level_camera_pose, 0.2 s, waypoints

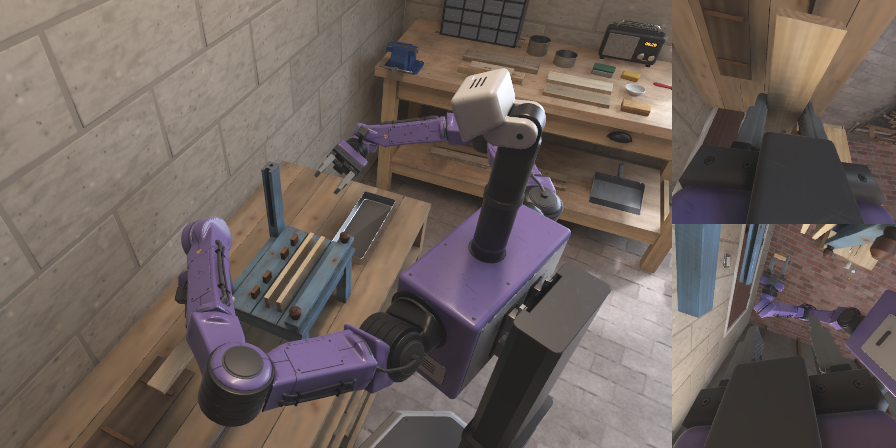R -17 824 1028, -50 5 -87, 75 53 -40, 56. L -279 880 609, -16 94 -31, 91 1 -43, 39. Base. Camera 1196, 0 69 72, 100 0 0
R496706507450505413575553460056 L430720402484594469591501457039 B500500500

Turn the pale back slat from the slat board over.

R493707505453504412584534457056 L441713414485594468591500458029
